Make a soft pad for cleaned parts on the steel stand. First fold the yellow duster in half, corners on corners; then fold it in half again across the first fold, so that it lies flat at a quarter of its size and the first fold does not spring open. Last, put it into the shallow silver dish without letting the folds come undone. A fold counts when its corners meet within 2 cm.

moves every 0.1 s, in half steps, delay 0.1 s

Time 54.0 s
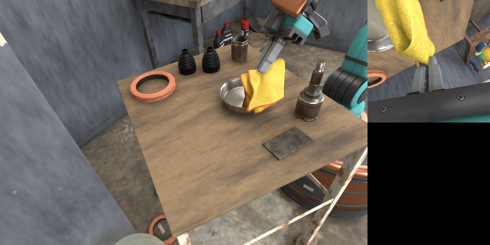C543 R534583374445572457532471410003

R487548542490502500500
R481544560494502505500
R479544571504502508500
R477544574512502511500
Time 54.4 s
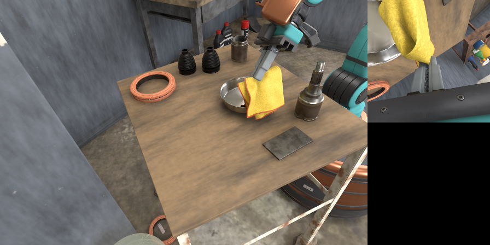C543 R532591379446569451531463413003

R476548571521502512500
R477550570525502513500
R479554564531502512500
R481554558532502513500
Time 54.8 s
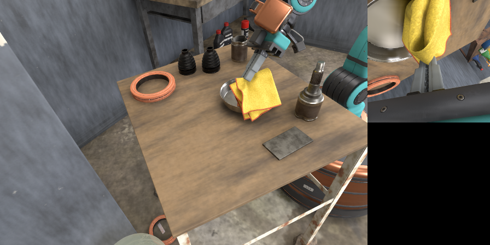C543 R528598390442569457533472410003

R484554550532502510500
R487550542527500510500
R489548536524500507500
R491546530521500508500
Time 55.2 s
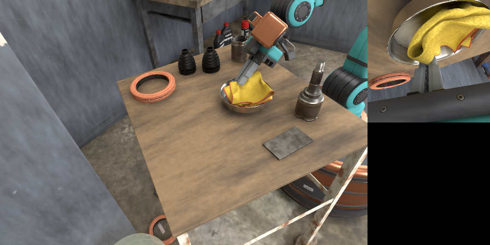C543 R525608399437572470534491406003

R495532521515500506500
hold
R501506506
hold
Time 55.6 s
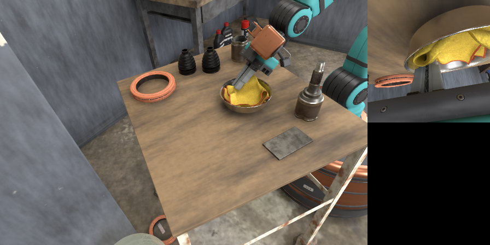C543 R524613402435572476534499406003

hold
hold
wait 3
R500500500
hold
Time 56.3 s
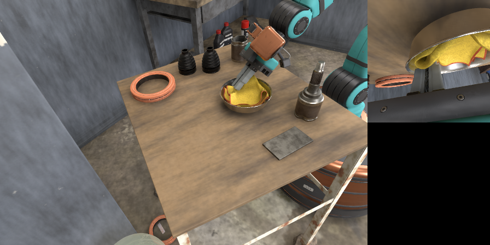C543 R524613403435572476534500406003

hold
R503496495500500500513
R505492493500500500517
R507474493
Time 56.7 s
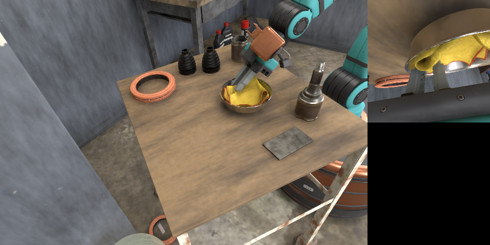C543 R524613402435572476534499406020

R511456495
R513438495501500498500
R518430496503500495500
R519436494506500485500
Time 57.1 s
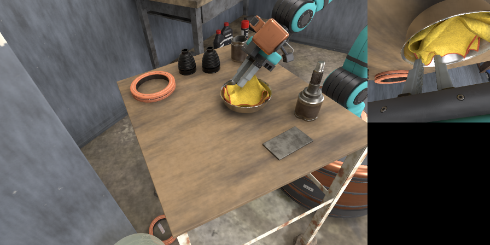C543 R525607401435572477534500406020

R522448493511500471500
R525458493512500462500
R526466491515500459500
R522476493510500468500
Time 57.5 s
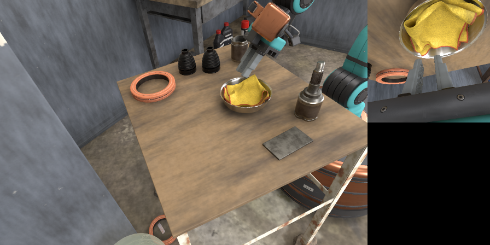C543 R528599400446582481534500406020

hold
R508492499503500492500
hold
hold
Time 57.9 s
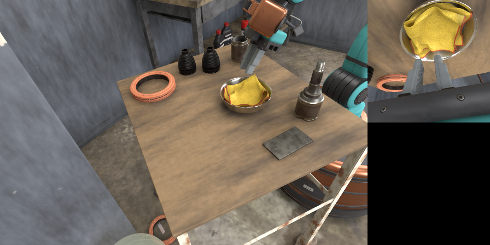C543 R531597400456588484533500406020

hold
R485512487501500496493
R470528474504500491489
R455540463505500486500
R453544459506500485492
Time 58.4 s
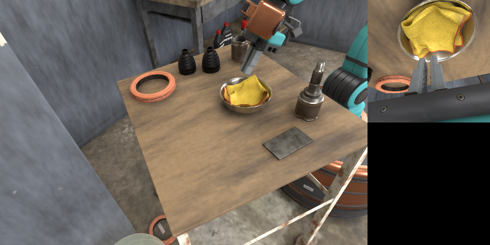C543 R529598398457589485533500406008

R453546459506500485500
R455542460505500486500
R467532471503500490500
R482516484502500494500
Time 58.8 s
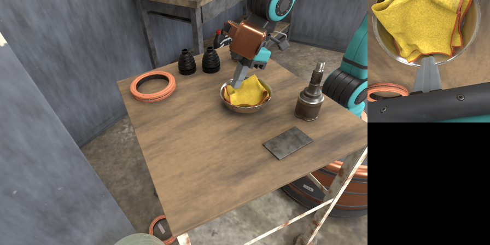C543 R521606392465593488533500406000

hold
hold
hold
R509490521487500501510
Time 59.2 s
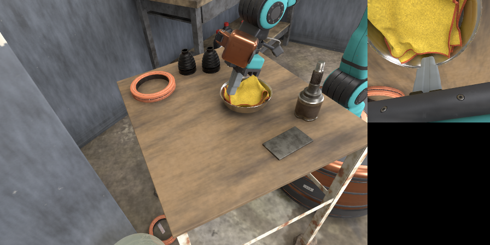C543 R519608390468594489533500406000

R517482542474502501516
R523476561463502503500
R524478566460504504508
R524486569460504504500
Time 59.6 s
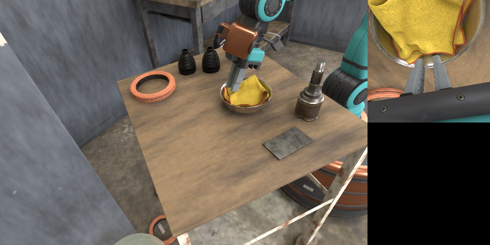C543 R520606394467592479533490406016

R524492566460504504500
R520496548470502504500
hold
hold
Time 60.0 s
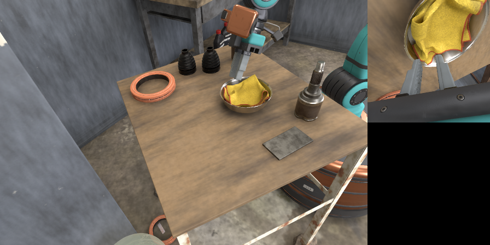C543 R524605404465585461532471410024

R502498504
hold
hold
R502510497514500505496
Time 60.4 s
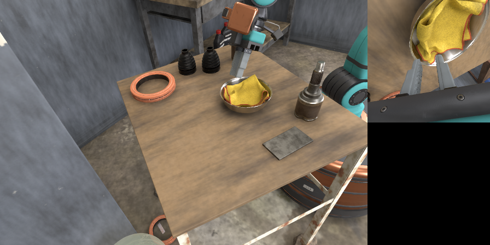C543 R524605406465584458532469410024

R503522492527500510495
R503530490532500510500
R503532490529500511500
R501534491520500507500
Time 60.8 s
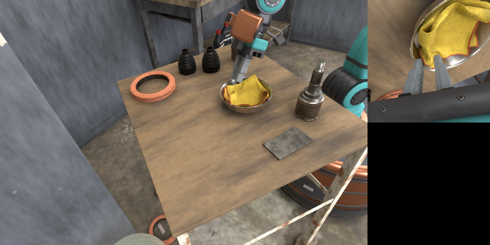C543 R525608405461587469533482407019

R502534494511500505500
R502526497506500502500
hold
hold
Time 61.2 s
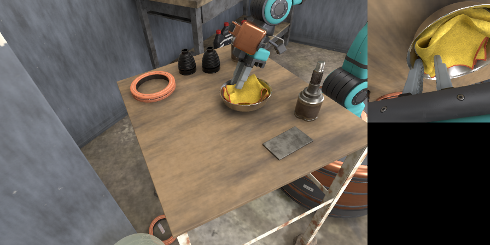C543 R525613404459588475533489406019

R502504501500500500500
hold
hold
hold
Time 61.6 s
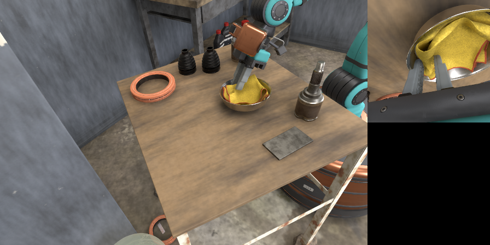C543 R525614404459588476533490406019

R500500500500500500481
hold
hold
R502498501
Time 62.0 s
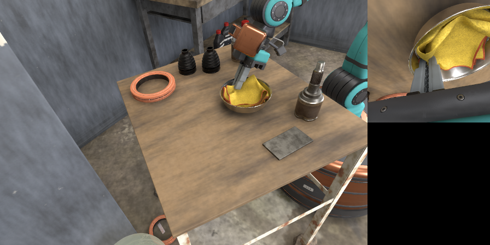C543 R525614403459588476533490406003

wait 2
R502474497498500499500
R505450493496500499500
R505430489494500498500
R508422486494500498500
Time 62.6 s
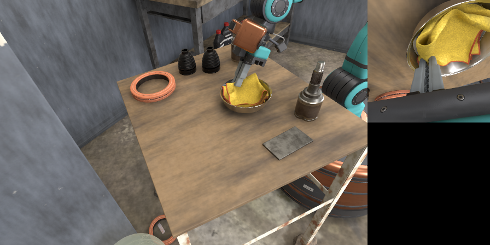C543 R525610403459588475533488406003

R507412480494500498500
R507404476492500497500
R509396470491500496500
R511394464490500497500
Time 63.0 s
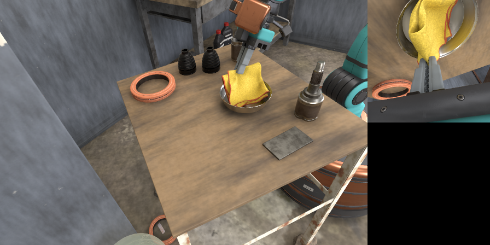C543 R526596400460587472533485407003

R514398453490500497500
R516408443488500496500
R520426431488500496500
R520446423488500496500
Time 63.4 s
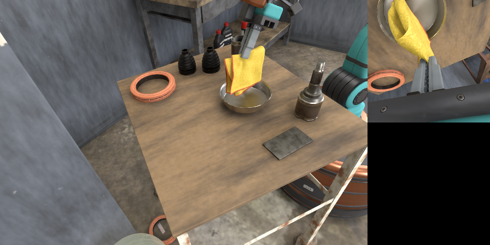C543 R527581392462586467532479408003

R517468441
R511484464494498498500
hold
hold
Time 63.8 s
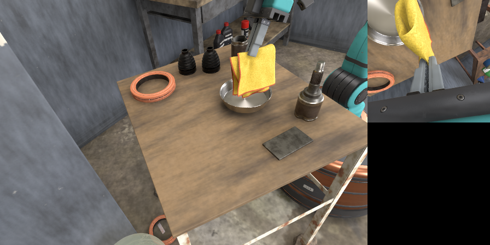C543 R530576383463585463532475409003

R503496500498500499500
hold
hold
R502498501
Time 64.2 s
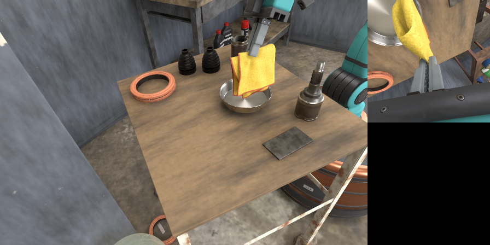C543 R530576383464585463532474409003

hold
hold
hold
hold
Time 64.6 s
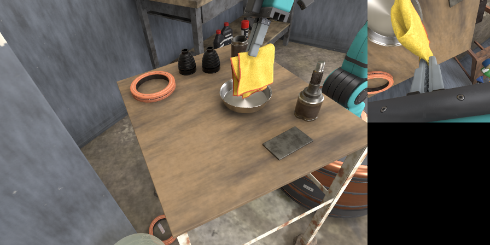C543 R530576383464585463532474409003

hold
hold
hold
hold
hold
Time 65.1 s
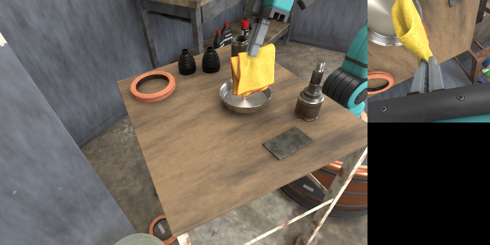C543 R530576383464585463532474409003

hold
hold
hold
R511502471496500499500
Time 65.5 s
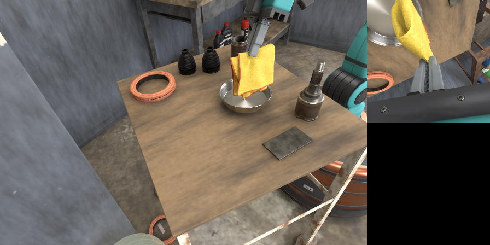C543 R530576383464585463532474409003

R520508441491500499500
R528516417488500496500
R531522412486500495500
R527536424486500495500
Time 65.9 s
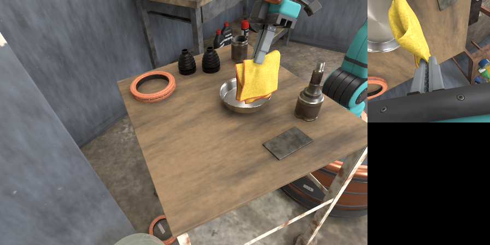C543 R532578374464584459532470410003

R521548446
R510556480
R500556510
R491544540500500500500
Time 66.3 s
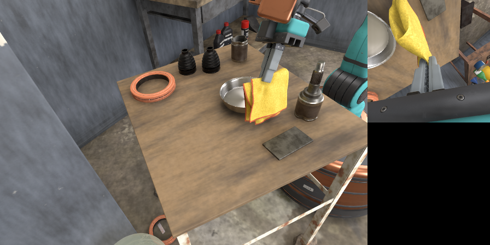C543 R535585366466583456531465412003

R483530562502500501500
R479520574506500502500
R477518580508500503500
R477520580509500504500
